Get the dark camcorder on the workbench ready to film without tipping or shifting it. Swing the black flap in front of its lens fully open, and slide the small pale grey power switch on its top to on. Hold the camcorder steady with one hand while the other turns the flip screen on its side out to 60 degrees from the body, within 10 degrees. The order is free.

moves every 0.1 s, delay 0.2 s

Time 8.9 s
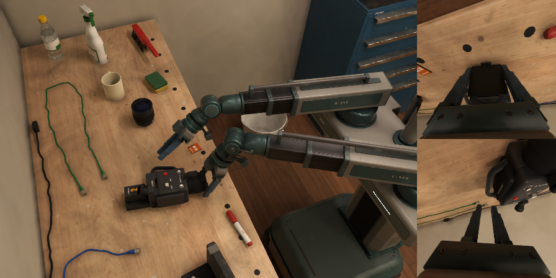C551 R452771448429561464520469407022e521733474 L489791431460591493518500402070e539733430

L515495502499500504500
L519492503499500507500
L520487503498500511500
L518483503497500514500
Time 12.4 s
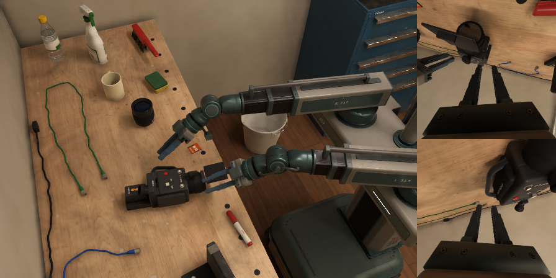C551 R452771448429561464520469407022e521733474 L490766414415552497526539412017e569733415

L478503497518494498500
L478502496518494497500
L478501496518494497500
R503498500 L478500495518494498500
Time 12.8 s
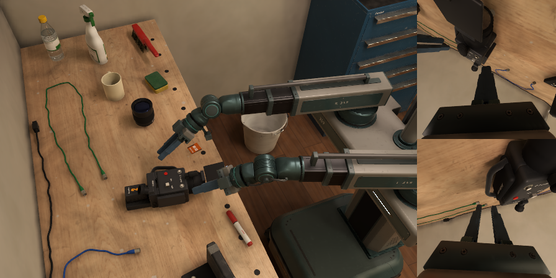C551 R452771448429561464520469407022e521733474 L481767412416554504535560428000e560733409

R508499500 L478499495519493498500
R515501500501500499500 L479499495519493498500
R520506500503500497500 L479498494518494498500
R521509499504499495500 L478497493518494498500
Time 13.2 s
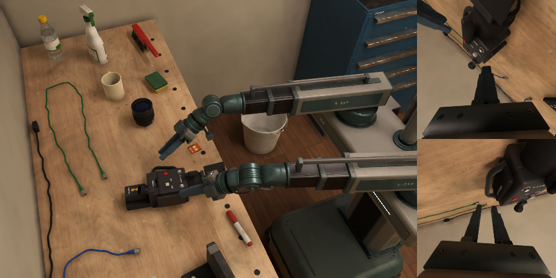C551 R454772448429561464520469407022e523733474 L471768410418555511544575451000e549733404

R510512497505498493500 L478497492518494498500
R498514495506498492500 L480496492516495498500
R492511495505499494500 L485496494512496499500
R494507497504499496500 L491497496508497499500
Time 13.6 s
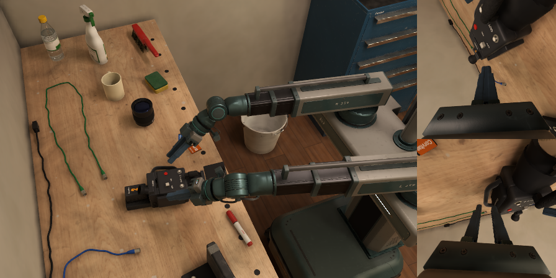C551 R460776447435569467519473406022e526733472 L461768407418555519550583476000e539733397

R498503499
R500500499500500499500 L500498500501500500500
L501498500
R501498500
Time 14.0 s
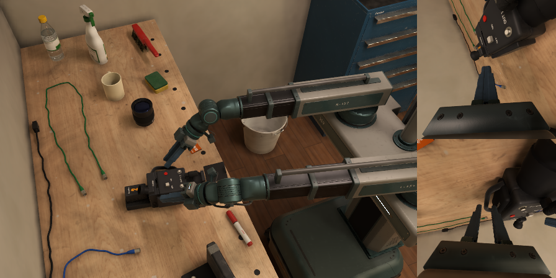C551 R457780446439574470519477405022e520733469 L457767405418554521552584486000e534733394

hold
hold
L502498500
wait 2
L501498500
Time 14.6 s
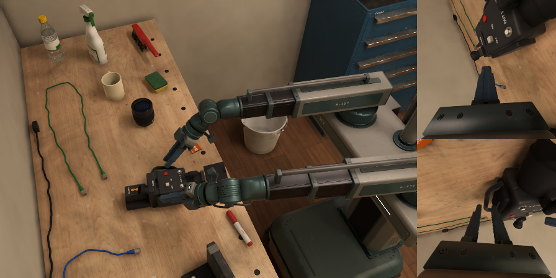C551 R457779446439574470519476405022e520733469 L457767405418554521552584486000e534733394

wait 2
R499502499502500498500 L498501504500500499500
R498506498503499496500 L494504509500500497500
R497509497504498494500 L492505511499500496500
R497510497505498493500 L493505510499500497500
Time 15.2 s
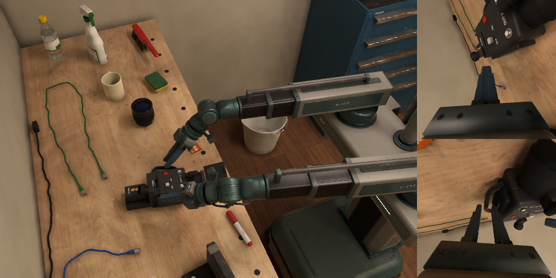C551 R457780445441575471518477404022e519733469 L457768406419555521553584486000e533733394

R497510497505499492500 L497502506499500498500
R498509498504499493500
R499506498503499495500
R500503499503499496500 L501498500
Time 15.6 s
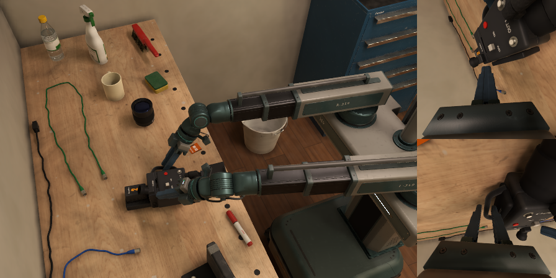C551 R455785444450583475518482403022e512733465 L454770410421558521556581485000e529733398

R500501499
hold
hold
R501498500500500500478
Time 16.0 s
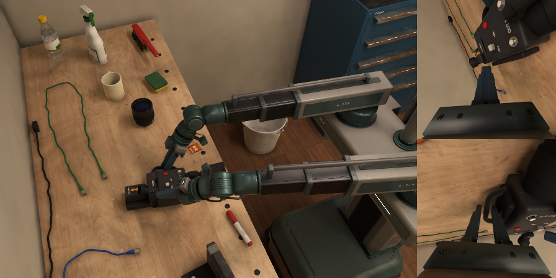C551 R455787444454586477519484403022e508733463 L454770410421558521556581485000e529733398

hold
hold
hold
hold
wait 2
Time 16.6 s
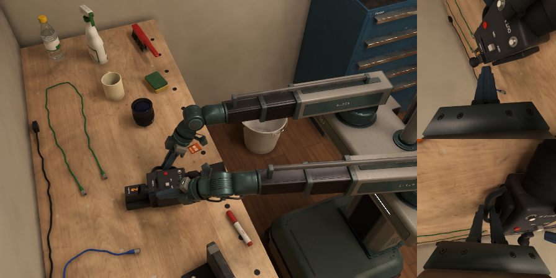C551 R455787444454586477519484403013e507733463 L454770410421558521556581485000e529733398

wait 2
L499505501499500496500
L498512501499500493500
L498512501499500493500
L500509500498500494500
L501505499
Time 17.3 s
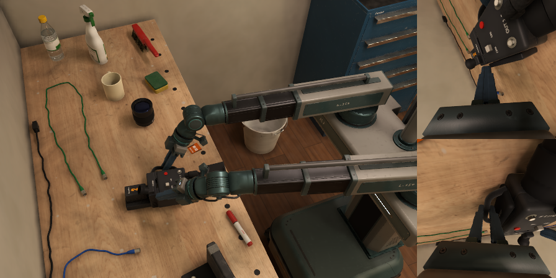C551 R455787444454586477519484403013e507733463 L453773410425564520562577484000e526733399

R501499501 L502503498
L503502494
L505502489
L507502486
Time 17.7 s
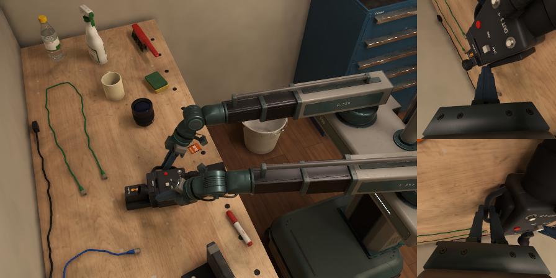C551 R455787444454586477519484403013e507733463 L453774409427566519564575484000e524733399

L510502484500500499500
L513502483
L515502483
L517502486
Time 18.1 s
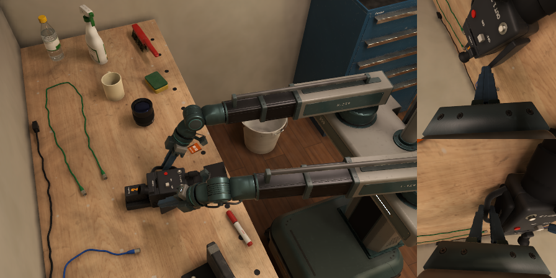C551 R455787444454586477519484403013e507733463 L456774403427565519563576485000e526733394

L518502488
L517503491
L516503494
L513502496
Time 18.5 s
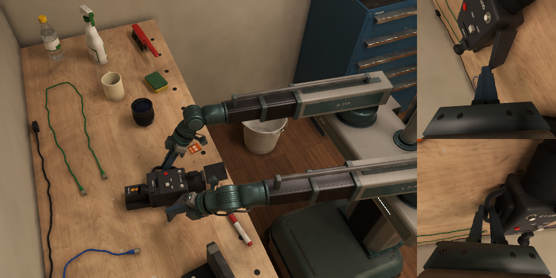C551 R455787444454586477519484403013e507733463 L462774397427565519563576485000e533733389

L510502498
hold
hold
hold
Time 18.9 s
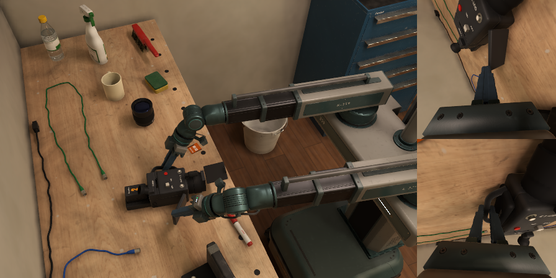C551 R455787444454586477519484403013e507733463 L467774396427565519564576485000e537733388

L501497501500501502500
L500492503501501505500
L496489513501500506500
L491489525501500506500
L487492535
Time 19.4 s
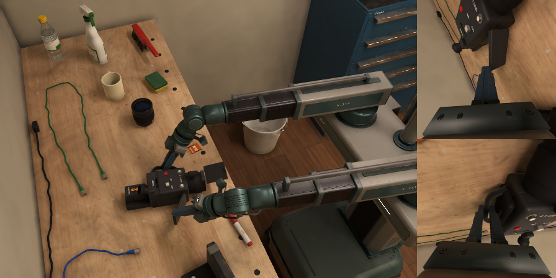C551 R455787444454586477519484403013e507733464 L467773396425563520561578484000e539733387

L486496538
L489498534
L493499527
R501498500 L496499520500500500500
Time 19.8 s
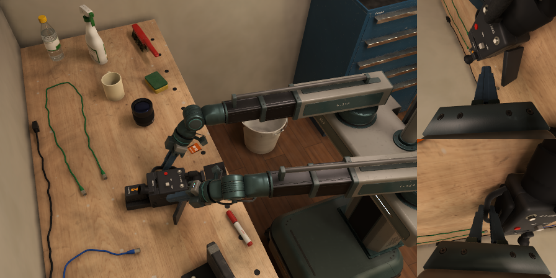C551 R455787444454586477519484403013e508733463 L461770409422559520557581485000e536733398

R502498499 L497499516
L499499512
R502498497 L500499511
hold
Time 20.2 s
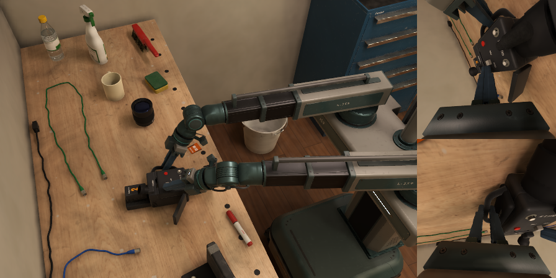C551 R455787444454586477519484403013e508733463 L459770418422559519558580485000e533733406

L501499503
hold
hold
R502498497499500500510 L500499503501501500500
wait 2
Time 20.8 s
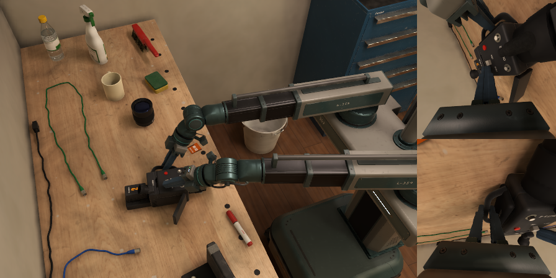C551 R455787444454586477518484403013e508733463 L458771420422560519558580485000e533733408

hold
hold
R501499497
R501497497499500501500 L502498501
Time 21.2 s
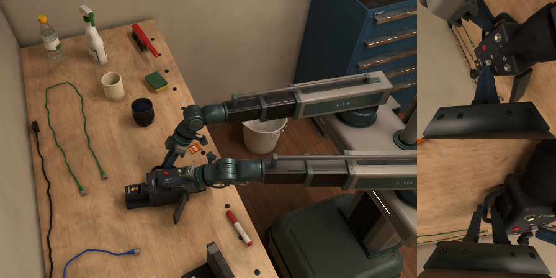C551 R455787444454586477518484403022e508733463 L458771420422560520558580485000e532733408

R502495498498500503500 L503496498501501501500
R503490500496500506500 L507493493501500503500
R504484503494501509500 L514488484502500505500
R506480508493502511500 L522485477502500507500
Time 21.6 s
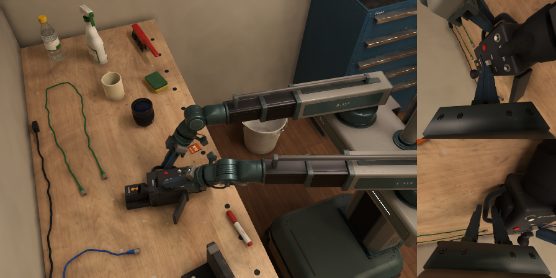C551 R455787444453585477518483403022e509733464 L459770420422559520557581485000e533733407

R508477513491502513500 L530484473502500507500
R511476522491502512540 L536486471501500506540
R514477531492502511540 L540489470501500505540
R517481537494502509540 L540491472501500504540
